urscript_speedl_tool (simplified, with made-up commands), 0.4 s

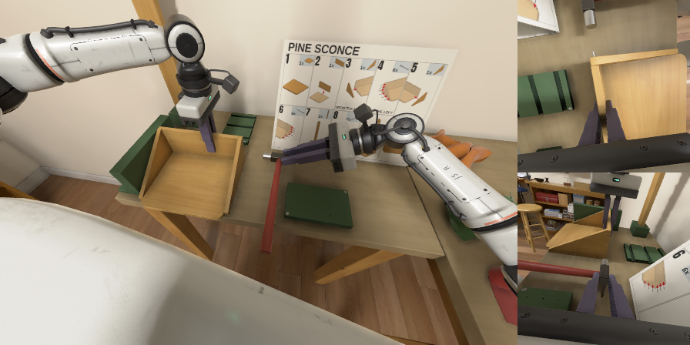R 80 363 339, -85 49 18, 20 -1 98, 20. L -137 357 380, -2 100 0, -18 0 -98, 10. Base. Head 20 52. Camera 414, 0 79 62, 100 0 0

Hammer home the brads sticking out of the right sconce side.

right: speedl(in_tool([0.045, 0.018, -0.078, 0.00, 0.00, 0.01]), a=5)
right: rq_move(255)
left: speedl(in_tool([0.000, 0.000, 0.000, 0.00, 0.00, 0.00]), a=5)
left: rq_move(255)
set_base([0.000, 0.000, 0.000])
set_head([0.00, 0.00])
